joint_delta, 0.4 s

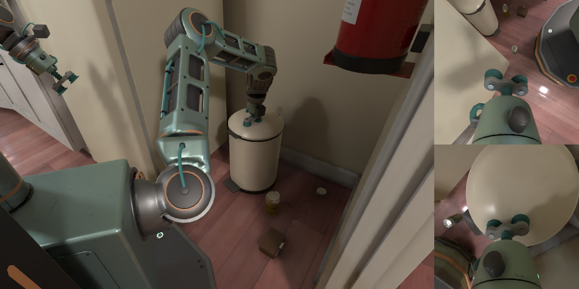R joints 126 8 -57 93 -54 -26 156, 509 -535 342, 15 3 -99, 24 -97 1, 0. L joints 145 23 65 99 36 -54 66, 460 11 599, -4 -50 -87, -78 56 -28, 40. Torso joints 20. Camera -238 -254 869, 77 -14 -62, -23 -97 -5

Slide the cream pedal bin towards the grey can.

R531391518658504555478500 L499499500500500500500500
